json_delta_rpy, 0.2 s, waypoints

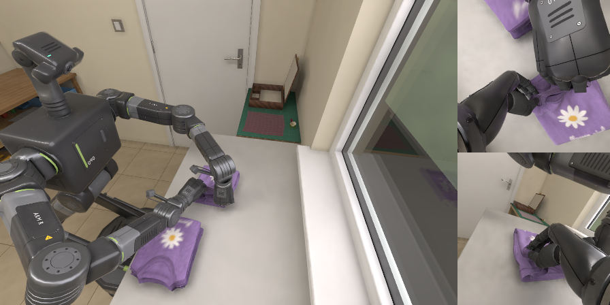R 443 40 48, 1 60 -80, 42 72 55, 0, tips 15 41 123, 23 53 126, 4 52 125, -13 53 122, -29 55 110. L 561 33 48, 1 69 -72, 1 72 69, 0, tips 16 -44 121, 21 -59 126, 5 -58 124, -13 -56 122, -29 -58 110. Base. Camera 670 -495 749, -12 74 -66, 99 16 1

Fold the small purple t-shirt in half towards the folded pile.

{"right": {"position": {"x": 0.4, "y": 0.3, "z": 0.0}, "grip": 0.41, "thumb": {"thumb_x": 0.0, "thumb_y": -25.0, "thumb_z": 1.0}, "index": {"index_x": -1.0, "index_y": 21.0, "index_z": 0.0}, "middle": {"middle_x": 0.0, "middle_y": 22.0, "middle_z": 0.0}, "ring": {"ring_x": 0.0, "ring_y": 21.0, "ring_z": 0.0}, "little": {"little_x": 1.0, "little_y": 21.0, "little_z": -1.0}}, "left": {"position": {"x": 0.0, "y": -0.1, "z": 0.0}, "grip": 0.41, "thumb": {"thumb_x": -1.0, "thumb_y": 27.0, "thumb_z": 3.0}, "index": {"index_x": 0.0, "index_y": -17.0, "index_z": 0.0}, "middle": {"middle_x": -1.0, "middle_y": -17.0, "middle_z": 1.0}, "ring": {"ring_x": 1.0, "ring_y": -15.0, "ring_z": 0.0}, "little": {"little_x": 1.0, "little_y": -19.0, "little_z": 0.0}}}
